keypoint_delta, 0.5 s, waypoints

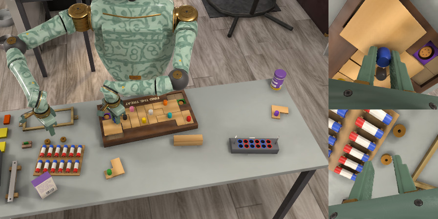R -504 1212 909, -1 100 0, -70 0 71, 30. L -221 1245 999, 0 100 1, -70 -1 72, 20. Base. Camera 2195, 0 76 65, 100 -1 0

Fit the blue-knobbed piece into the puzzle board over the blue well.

R500500500 L505526495514499485487499515 B500500500
